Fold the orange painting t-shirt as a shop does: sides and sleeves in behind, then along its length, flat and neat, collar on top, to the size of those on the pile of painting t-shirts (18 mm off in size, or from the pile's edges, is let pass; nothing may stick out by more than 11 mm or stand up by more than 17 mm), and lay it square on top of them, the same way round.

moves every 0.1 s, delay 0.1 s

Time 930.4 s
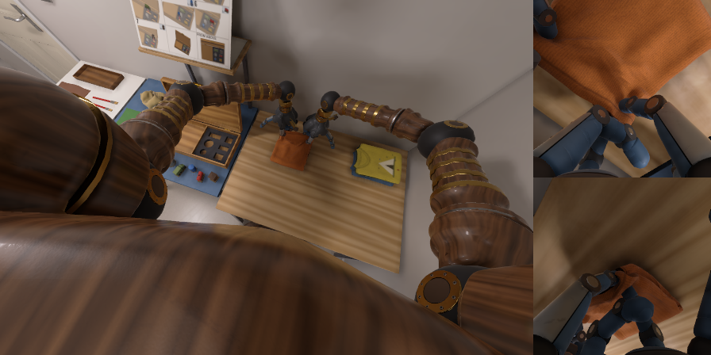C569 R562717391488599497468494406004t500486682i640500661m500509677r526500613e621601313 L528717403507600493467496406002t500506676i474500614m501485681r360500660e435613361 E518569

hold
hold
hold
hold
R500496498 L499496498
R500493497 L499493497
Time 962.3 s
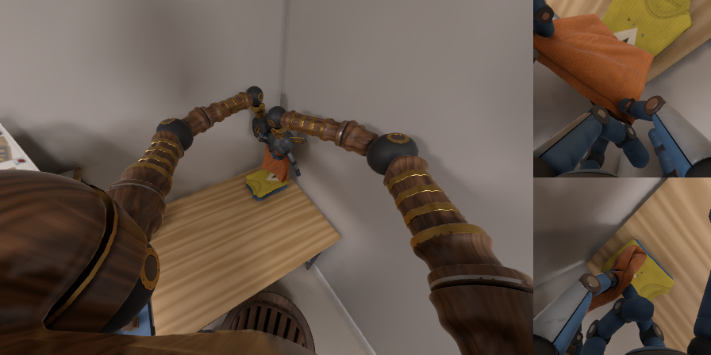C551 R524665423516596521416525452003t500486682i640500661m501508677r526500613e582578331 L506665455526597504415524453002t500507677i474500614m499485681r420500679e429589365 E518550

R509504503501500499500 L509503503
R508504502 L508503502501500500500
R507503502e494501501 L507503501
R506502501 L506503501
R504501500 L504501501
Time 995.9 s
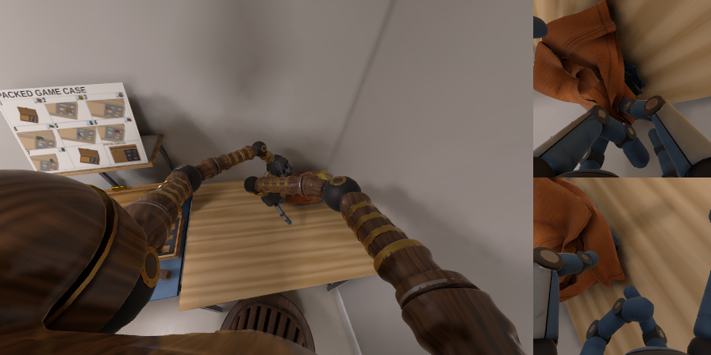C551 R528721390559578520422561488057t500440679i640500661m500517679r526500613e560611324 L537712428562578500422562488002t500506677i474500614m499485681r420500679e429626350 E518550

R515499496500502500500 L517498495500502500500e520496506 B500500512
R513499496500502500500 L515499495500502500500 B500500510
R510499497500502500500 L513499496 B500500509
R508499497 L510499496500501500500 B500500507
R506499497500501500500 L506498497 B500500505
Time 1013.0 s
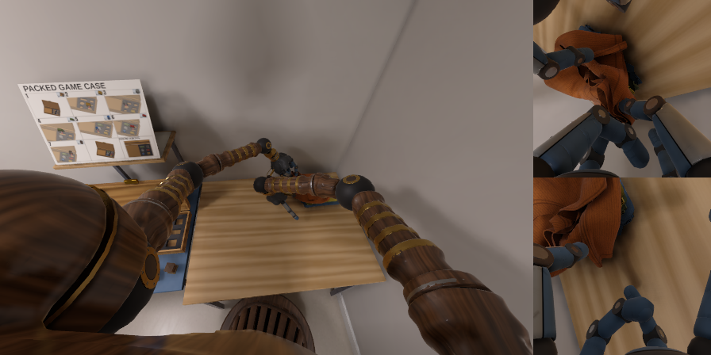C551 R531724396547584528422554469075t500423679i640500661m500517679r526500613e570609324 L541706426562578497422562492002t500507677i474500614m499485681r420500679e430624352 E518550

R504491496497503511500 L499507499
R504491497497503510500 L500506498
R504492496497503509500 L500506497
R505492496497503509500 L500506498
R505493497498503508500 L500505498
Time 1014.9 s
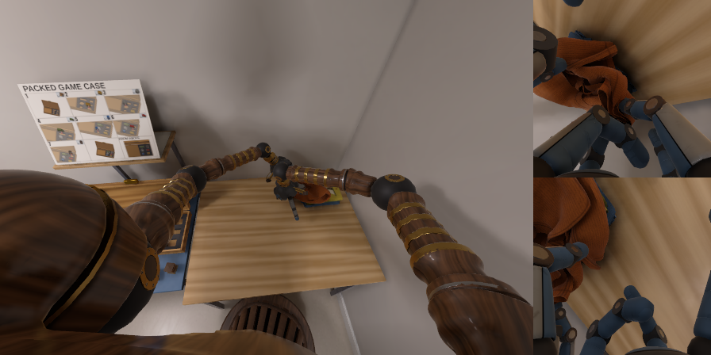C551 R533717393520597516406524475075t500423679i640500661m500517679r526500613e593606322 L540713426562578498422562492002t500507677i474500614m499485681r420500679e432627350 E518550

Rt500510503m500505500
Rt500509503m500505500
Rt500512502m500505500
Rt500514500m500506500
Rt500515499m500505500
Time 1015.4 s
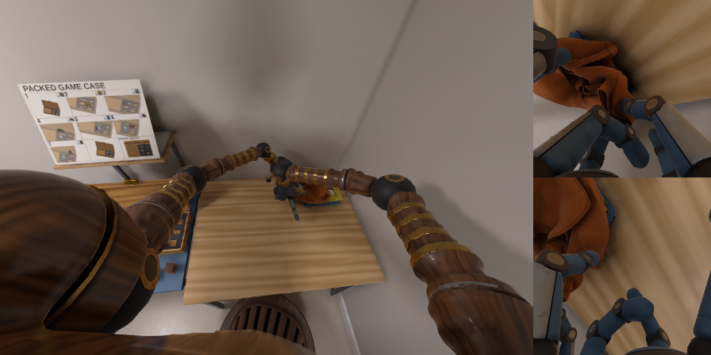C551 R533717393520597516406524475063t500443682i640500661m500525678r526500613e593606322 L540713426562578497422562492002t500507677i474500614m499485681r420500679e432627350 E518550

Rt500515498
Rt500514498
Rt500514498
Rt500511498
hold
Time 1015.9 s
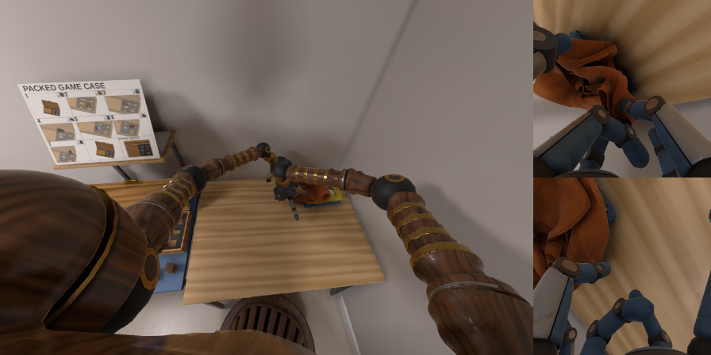C551 R533717393520597516406524475044t500466680i640500661m500529678r526500613e593606322 L540713426562578498422562492002t500507677i474500614m499485681r420500679e432627350 E518550

Rt500492498m500495500
Rt500492498
Rt500491499m500495500
Rt500487501m500495500
Rt500485502m500495500
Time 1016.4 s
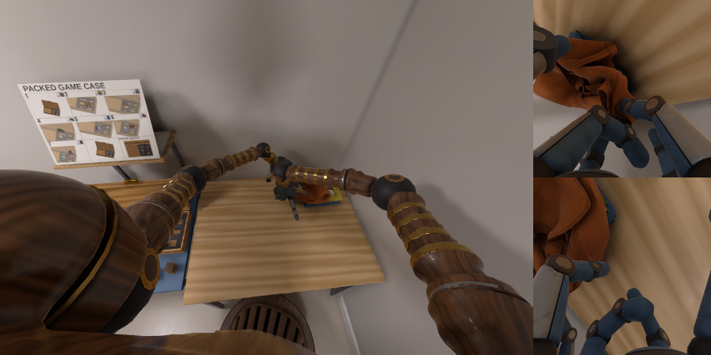C551 R533717393520597516406524475045t500460677i640500661m500524679r526500613e593606322 L540713426562578498422562492002t500507677i474500614m499485681r420500679e432627350 E518550

Rt500485501m500495500
Rt500489500m500495500
Rm500495500
Rm500495500
hold
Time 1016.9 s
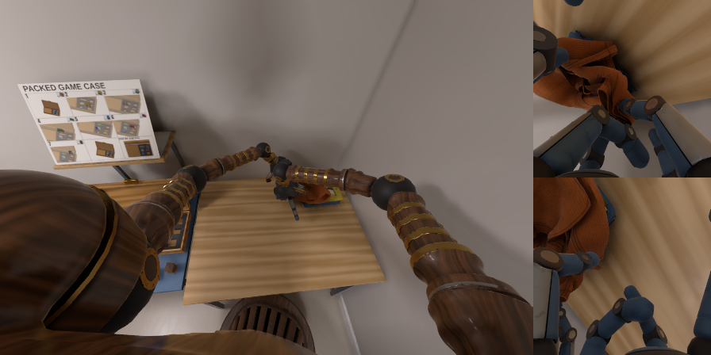C551 R533717393520597516406524475057t500441679i640500661m500517679r526500613e593606322 L540713426562578498422562492002t500507677i474500614m499485681r420500679e432627350 E518550

Rm500498500
hold
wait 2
R502496497501500497500
R503493495502501494500
R503491494502501493500
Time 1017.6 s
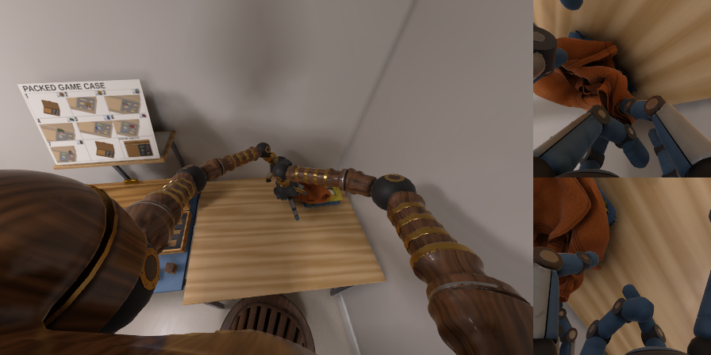C551 R534717393522596517407526475055t500441679i640500661m500515679r526500613e593605322 L540713426562578497422562492002t500507677i474500614m499485681r420500679e432627350 E518550

R504490494502500492500
R506490494502500490500
R507491493503501489500
R508492494503501489500
R509494495503501488500
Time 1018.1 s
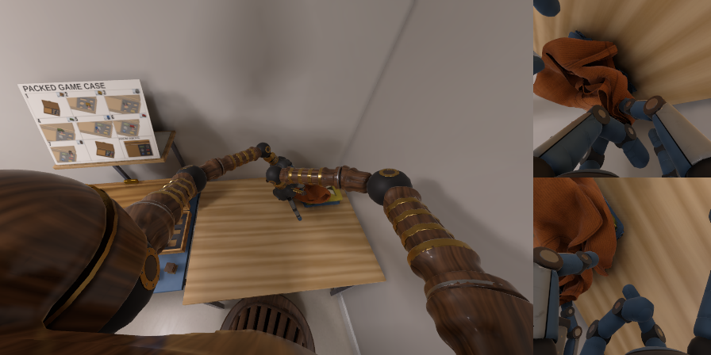C551 R537712390538590521412542478055t500441679i640500661m500515679r526500613e589602324 L540713426562578497422562492002t500507677i474500614m499485681r420500679e432627350 E518550

R510495495503501488500
R511497495503501488500e481499504
R512498496503501488500
R511498496503501489500
R512499496502501490500
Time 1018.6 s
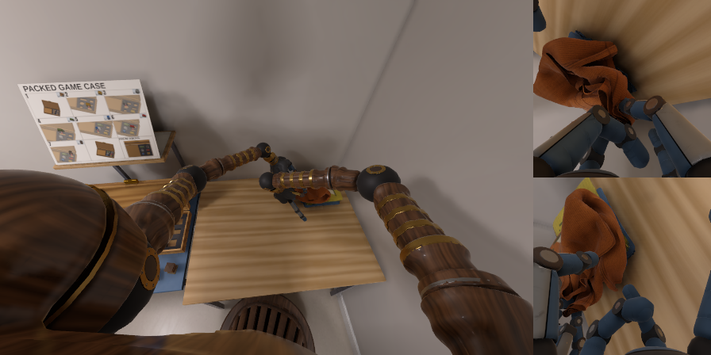C551 R543710389557578525423561482055t500441679i640500661m500515679r526500613e581601326 L540713426562578497422562492002t500507677i474500614m499485681r420500679e432627350 E518550

R512499497502501491500
R510499498502501492500
R508499498502501493500
hold
hold
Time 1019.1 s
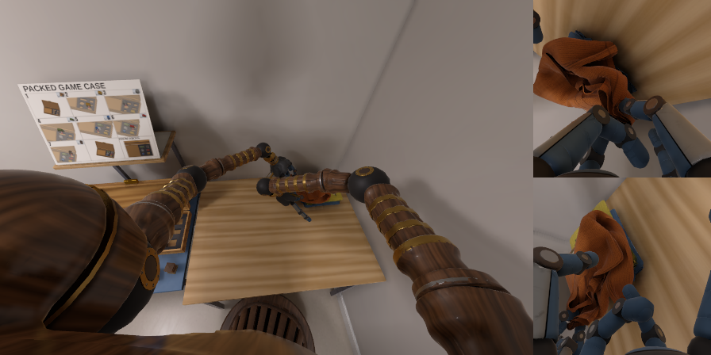C551 R549709388569567527434574486055t500441679i640500661m500515679r526500613e576603326 L541713426562578497422562492002t500507677i474500614m499485681r420500679e432627350 E518550

hold
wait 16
R504500500
R507500501
R508500502
R509500503
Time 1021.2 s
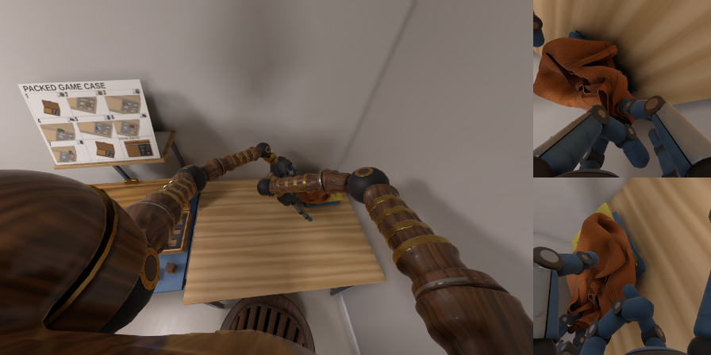C551 R551709389570567527434574486055t500441679i640500661m500515679r526500613e576603326 L541713426562578498422562492002t500507677i474500614m499485681r420500679e433627350 E518550

R510500503
R510500503
R509501503
R508502503
R508504503
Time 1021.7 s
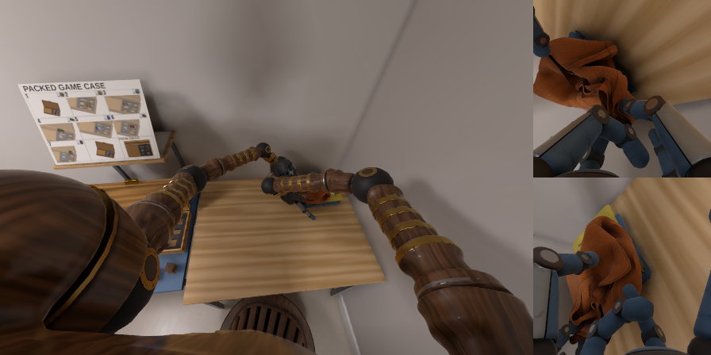C551 R555710391570567527434574486055t500441679i640500661m500515679r526500613e579603326 L540713426562578498422562492002t500507677i474500614m499485681r420500679e432627350 E518550

R508505503
R507507502e496503499
R506508501
R504507500
R502507498
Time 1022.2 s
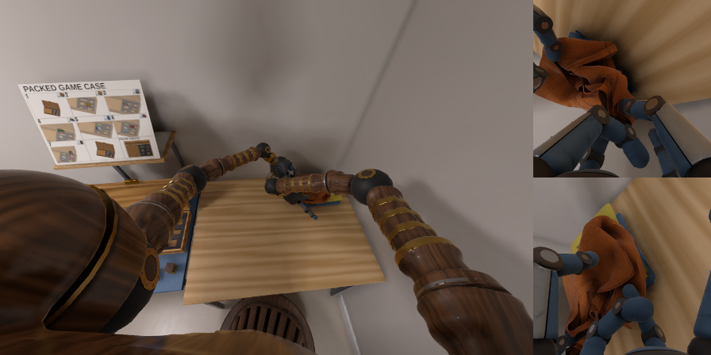C551 R559714393570567527434574486055t500441679i640500661m500515679r526500613e578605325 L540713426562578498422562492002t500507677i474500614m499485681r420500679e432627350 E518550

R501506498
R501505499
R501503499
hold
hold
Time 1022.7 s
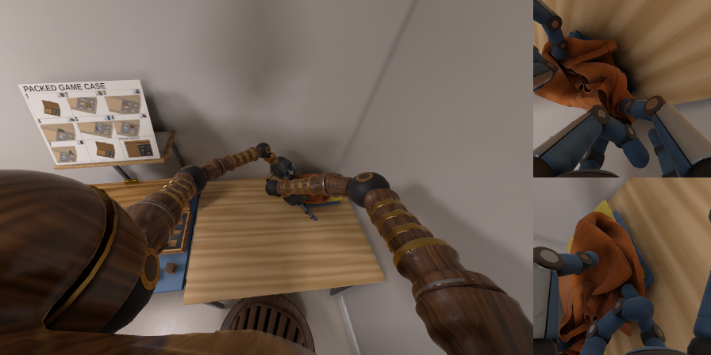C551 R559717393570567527434574486052t500441679i640500661m500512678r526500613e578607325 L540713426562578498422562492002t500507677i474500614m499485681r420500679e433627350 E518550

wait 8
R503499499
R504498499
R506498499
R507499500
R507499500
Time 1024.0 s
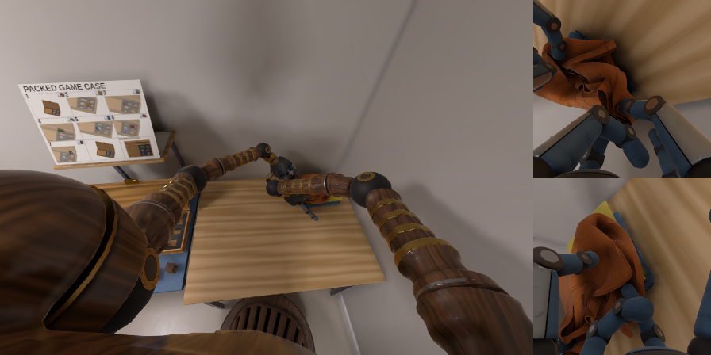C551 R561717393569567527434574486052t500441679i640500661m500512678r526500613e579606325 L541713426562578498422562492002t500507677i474500614m499485681r420500679e433627350 E518550

R507499500
R508499500
R508500500
R507500500
R507500500
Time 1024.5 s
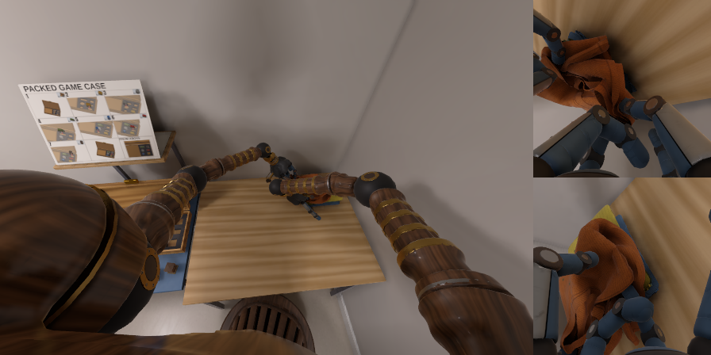C551 R564716394569567527434574486052t500441679i640500661m500512678r526500613e581606325 L541713426562578498422562492002t500507677i474500614m499485681r420500679e433627350 E518550

R507500500
R506500499
hold
hold
hold
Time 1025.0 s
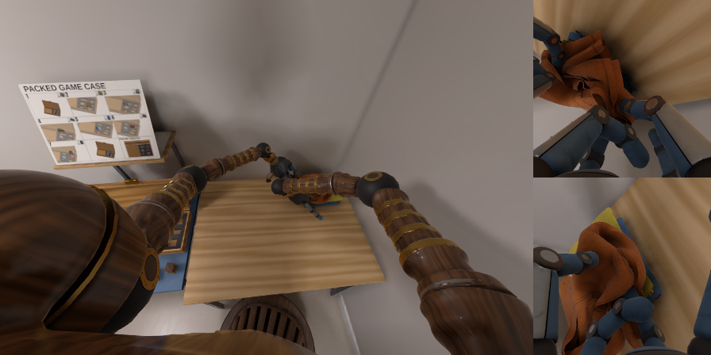C551 R566716394569567527434574486052t500441679i640500661m499512678r526500613e583606324 L541713426562578497422562492002t500507677i474500614m499485681r420500679e433627350 E518550

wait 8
R502499500
R503497500
R504497500
R505498500
R506498500
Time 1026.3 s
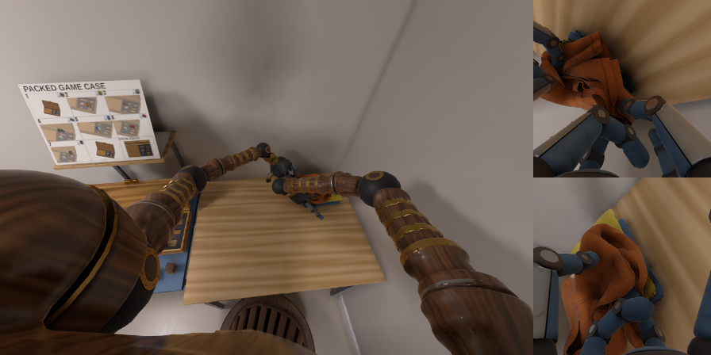C551 R567716395569567527434574486054t500441679i640500661m500514679r526500613e584605324 L540713426562578497422562492002t500507677i474500614m499485681r420500679e433627350 E518550

R506498500
R505498500
R505499500
hold
hold
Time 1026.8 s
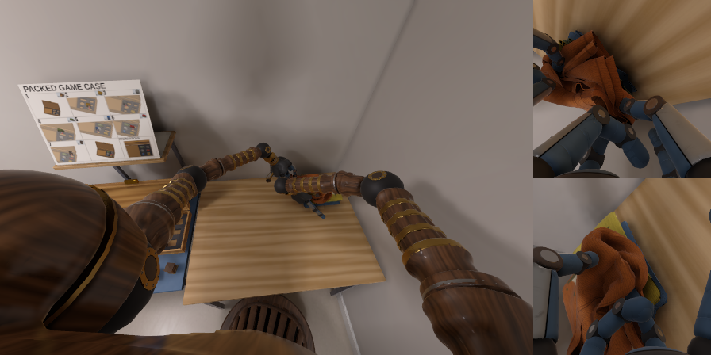C551 R570715396570567527434574486054t500441679i640500661m500514679r526500613e586605324 L540713426562578497422562492002t500507677i474500614m499485681r420500679e432627350 E518550

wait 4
Rt500507500
Rt500506503
Rt500506503
Rt500507503
Rt500509502
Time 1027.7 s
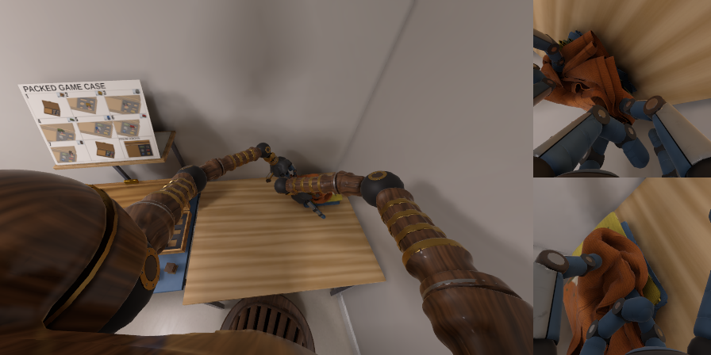C551 R570715395570567527434574486049t500446681i640500661m500514679r526500613e586605324 L540713426562578497422562492002t500507677i474500614m499485681r420500679e432627350 E518550

Rt500511501
Rt500513499
Rt500515497
Rt500515497
Rt500511497
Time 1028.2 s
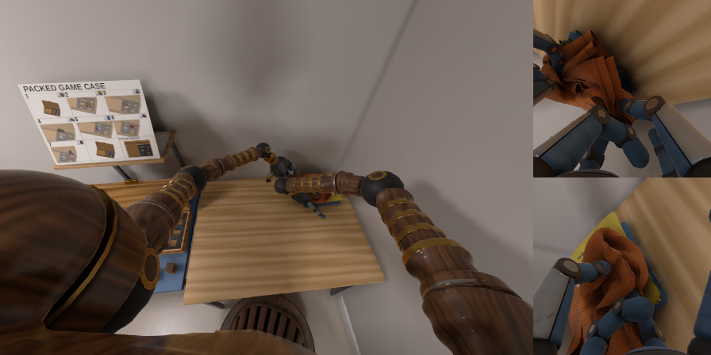C551 R570715395570567527434574486031t500464681i640500661m500514679r526500613e586605324 L540713426562578497422562492002t500507677i474500614m499485681r420500679e432627350 E518550

hold
hold
hold
Rt500501500
Rt500503499
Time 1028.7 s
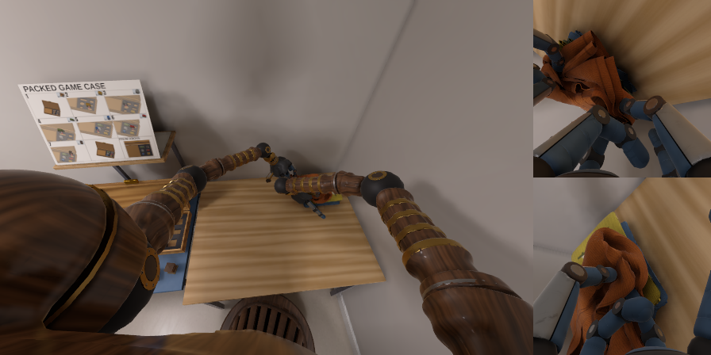C551 R570715395570567527434574486020t500475679i640500661m500514679r526500613e586605324 L540713426562578497422562492002t500507677i474500614m499485681r420500679e432627350 E518550

Rt500505503m500493498
Rt500505503
Rt500507500m500492497
Rt500513496
Rt500515494
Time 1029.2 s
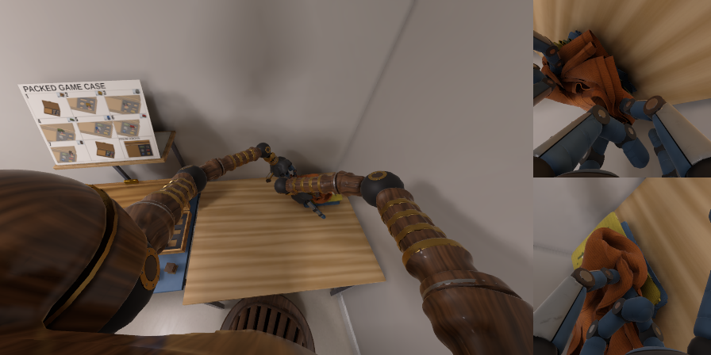C551 R570715395570567527434574486005t500483680i640500661m500507677r526500613e586605324 L540713426562578497422562492002t500507677i474500614m499485681r420500679e432627350 E518550

hold
hold
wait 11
R499497498 L500497498
R498495497500500501500 L501496498
R497494496500501502500e500495502 L502495499500500501500
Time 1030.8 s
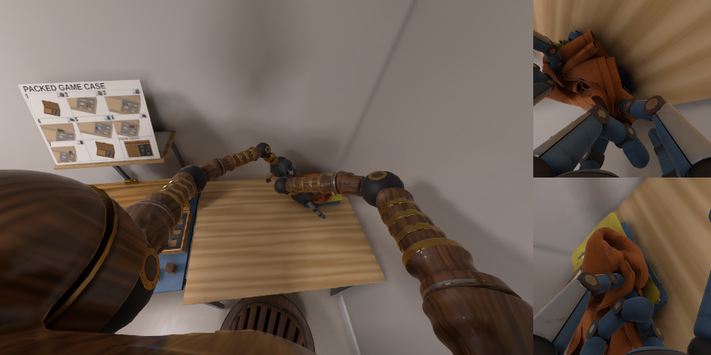C551 R570715395570567527434574486000t500490679i640500661m500510678r526500613e586605324 L540713426562578497422562492002t500507677i474500614m499485681r420500679e432627350 E518550

R497493496500501502500 L502495499
R496493497500501502500 L502494498
R496493496499501502500 L502494498500500501500
R496492496499501502500 L503493498
R495492495500501502500 L503493499500500501500
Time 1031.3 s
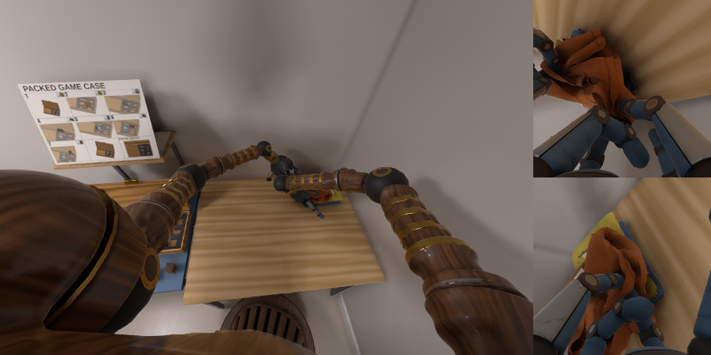C551 R567712394567569526431572487000t500490679i640500661m500510678r526500613e588601325 L541711426561579497421561492002t500507677i474500614m499485681r420500679e432625351 E518550

R494492495500501503500 L502493499
R494491495499502503500 L503492498500500501500
R494491495499502503500 L503492498
R493492494499501503500 L503492499500500501500e506492505
R493491494500501503500 L503492499
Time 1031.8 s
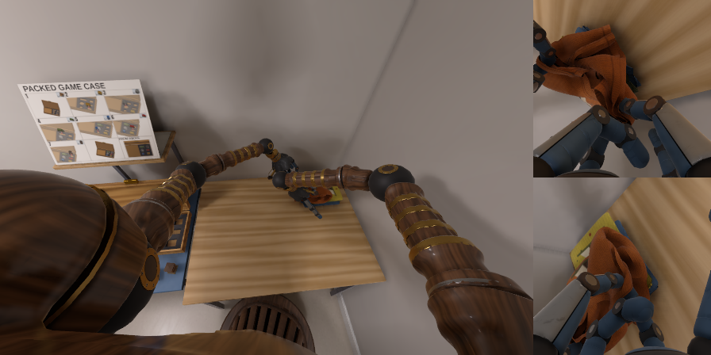C551 R564708392564573523428568488000t500490678i640500661m500510678r526500613e590599325 L542707426560580497420559492002t500507677i474500614m499485681r420500679e432623352 E518550

R493491494500501503500 L503491499500500501500
R493492494499502503500 L503492498
R493492494499502503500 L503492498500500501500
R493491494499501503500 L503492498500500502500
R493492494499501503500 L503492499
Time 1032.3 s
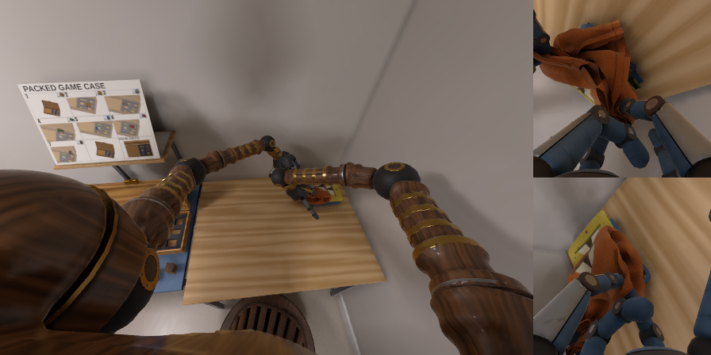C551 R559704389561577521424563489000t500490678i640500661m500510678r526500613e592597325 L544704426558581497419558491002t500507677i474500614m499485681r420500679e432620354 E518550

R493492494500502503500 L503492498500500501500
R494492494500502503500 L503493498
R494493494499501503500 L502493498500500501500
R493494494499501502500e499497501 L502493498
R494494495500501502500e498496502 L503493499500500501500
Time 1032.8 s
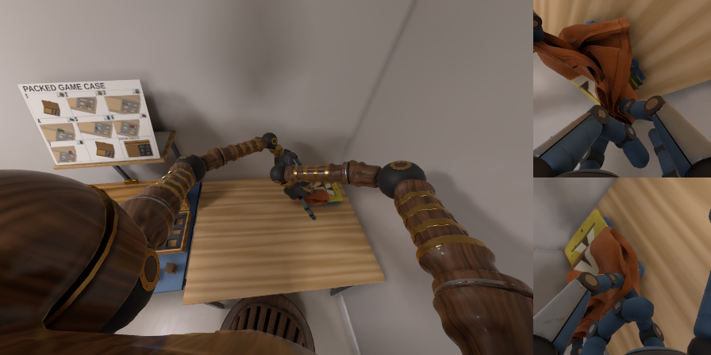C551 R555700386557580518420559490000t500490678i640500661m500510678r526500613e595595325 L545700426556583497418556491002t500507677i474500614m499485681r420500679e433618356 E518550

R494494495500501502500 L502493499
R495495495499501502500 L502494499
R495496495499501502500 L502495498500500501500
R496496495500501502500 L502495498
R497496496 L502496498
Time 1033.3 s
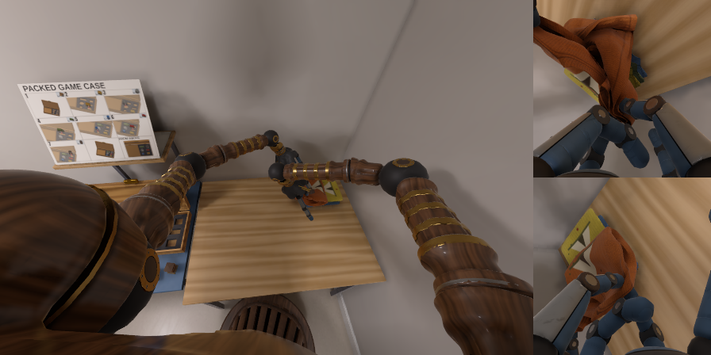C551 R552697384554583517418556491000t500490678i640500661m500510678r526500613e595593325 L546697426555583497417555491002t500507677i474500614m499485681r420500679e433616357 E518550

R499497497500500501500
L501498498
hold
hold
hold
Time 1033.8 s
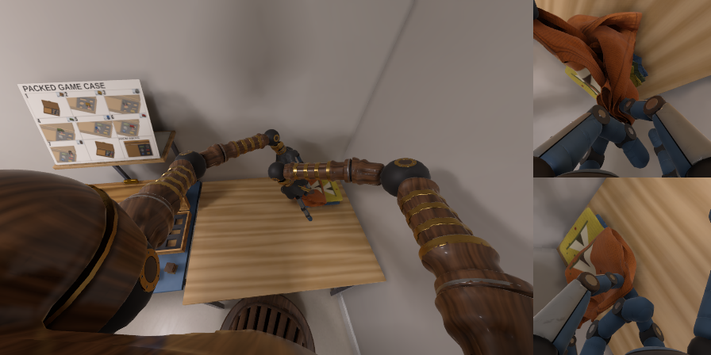C551 R551696383553583516417554491000t500490678i640500661m500510678r526500613e596593325 L546696426555583497417555491002t500507677i474500614m499485681r420500679e433615357 E518550

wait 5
R501496499 L500495499500500501500
R501492498500500501500 L500491499
R501489498500500502500 L501489498500500502500e504490504
R501488498500500502500 L501488498
R500487498500500502500 L501486498500500502500
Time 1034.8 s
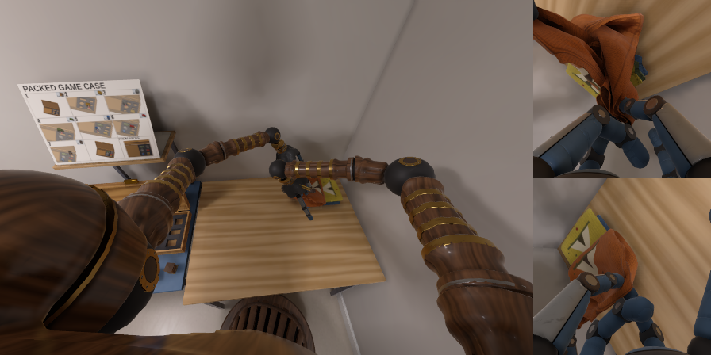C551 R551693383551584516416553491000t500490678i640500661m500510678r526500613e598592325 L546693426553585497416553491002t500507677i474500614m499485681r420500679e433613358 E518550

R500486497499500502500 L500485498500500503500
R501485497499500503500 L500483498500500503500
R501484497500500503500 L500483497500500503500
R501483496500500503500 L501483496
R501482495500500503500e508490499 L500482495500500502500e503487506
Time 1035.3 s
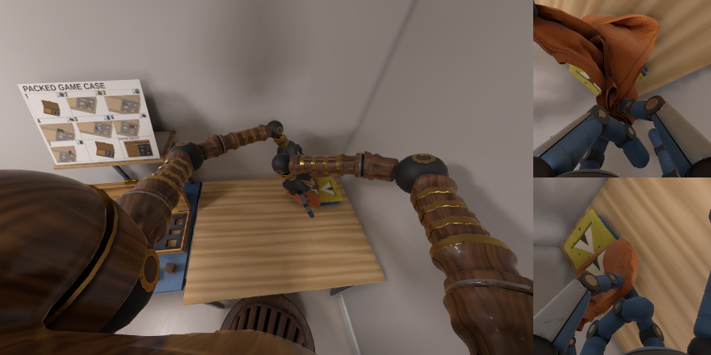C551 R550686382547587516413549490000t500490678i640500661m500510678r526500613e602588324 L546686425549587497413549491002t500507677i474500614m499485681r420500679e432608360 E518550

R501481495500500503500 L499481495499499503500
R500481495 L500481495499499503500
R501482495499499502500 L500482495500500503500
R500482494499499503500 L500481494500500503500
R500482493500500503500 L499481494500500503500
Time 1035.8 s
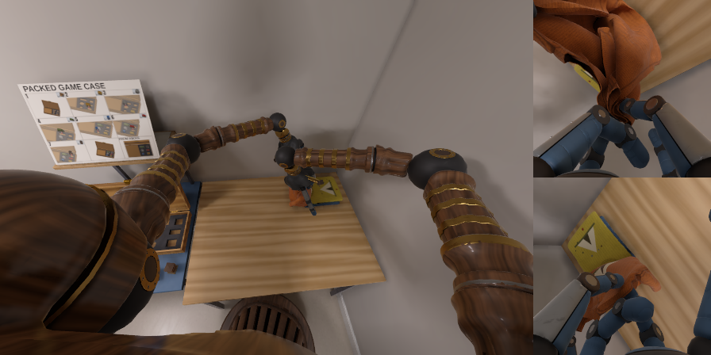C551 R550676380543589516411544489000t500490678i640500661m500510678r526500613e608583323 L545676423545589497411544490002t500507677i474500614m499485681r420500679e431601362 E518550

R500482493500500502500 L499482493499500503500
R500482493499499502500e505491499 L498482493499499502500
R498483492499499502500e505490499 L497482492500499502500e498487503
R496484490500500502500 L495483492500499502500
R495484490500500502500 L494483491500500502500
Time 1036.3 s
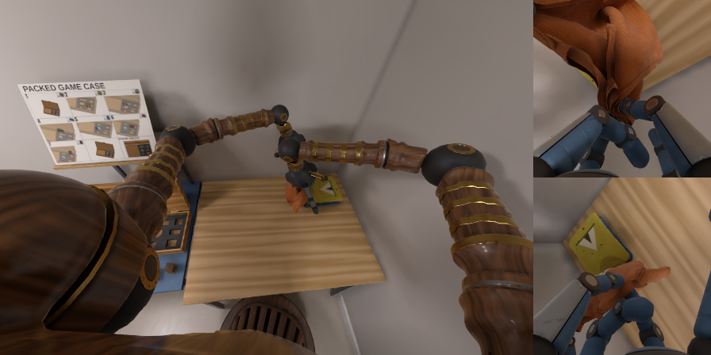C551 R549667377538591516409540488000t500490678i640500661m500510678r526500613e613578321 L544667420541591497409540488002t500507677i474500614m499485681r420500679e428594364 E518550

R495484490499499502500 L493485489499500502500
R494485489499499502500 L492485489499499502500
R493487488500499502500 L492486489500499502500
R493488488 L491487488500499502500
R493489488500499501500 L491488488
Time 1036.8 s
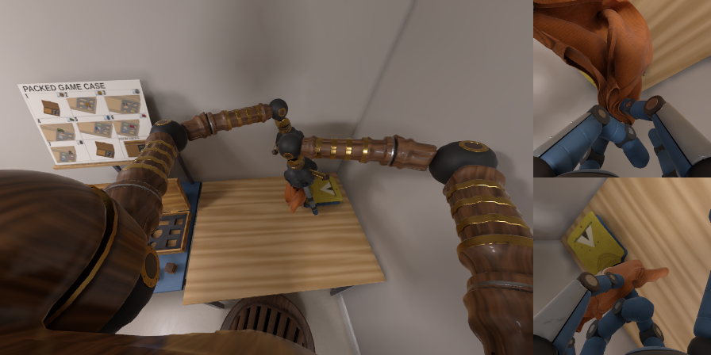C551 R545659371535592516408537486000t500490678i640500661m500510678r526500613e615575320 L539659415537593497408537486002t500507677i474500614m499485681r420500679e423589364 E518550

R493489489499499501500 L492488489499499501500e494492500
R494490490499499501500 L493490489
R494491490 L493491490500500501500
R494492490500500501500e499495501 L493492491500499501500
R495493491500499501500 L494492491499499501500
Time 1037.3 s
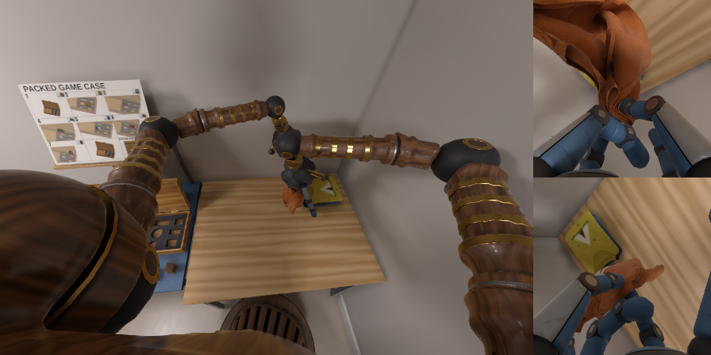C551 R541654366533593516408535485000t500490678i640500661m500510678r526500613e615573321 L534654410536593498408535485002t500507677i474500614m499485681r420500679e417586363 E518550

R496494492 L494494492
R497495493 L495495493
R498497495
L500498497
R500499499500500501500
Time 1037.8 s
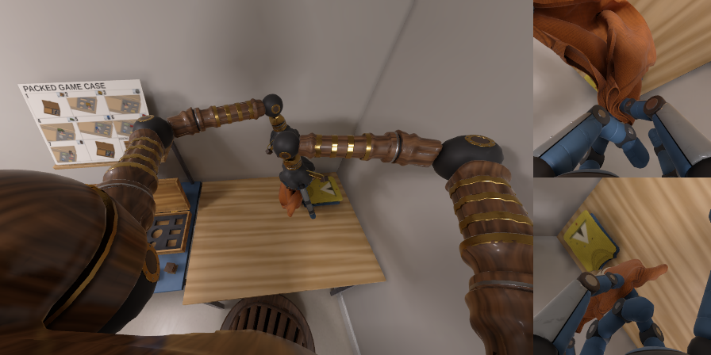C551 R540652364532593516408535484000t500490678i640500661m500510678r526500613e615571321 L532652407535594497408534484002t500507677i474500614m499485681r420500679e413584362 E518550

R501499499
hold
hold
hold
hold
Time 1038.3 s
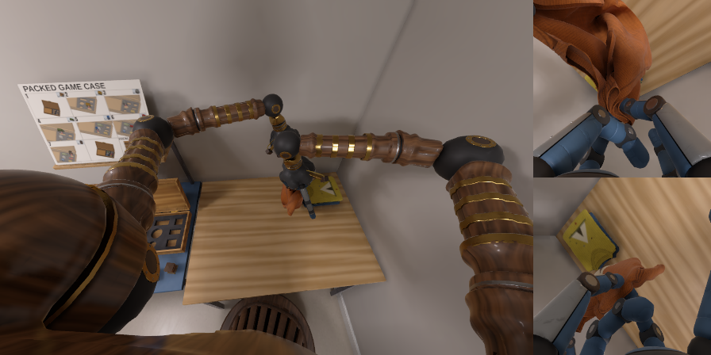C551 R539652364531593516407534484000t500491678i640500661m500510678r526500613e615571321 L532652407535594497407534484002t500507677i474500614m499485681r420500679e413584362 E518550

hold
hold
hold
hold
hold
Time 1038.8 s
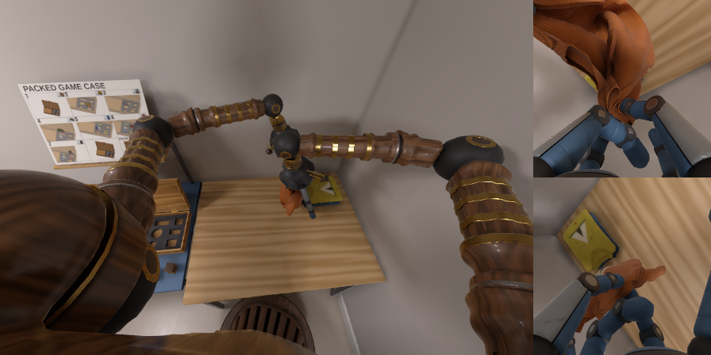C551 R539652364532593516407534484000t500490678i640500661m500510678r526500613e615571321 L532652407535594497407534484002t500507677i474500614m499485681r420500679e413584362 E518550

hold
hold
hold
hold
hold
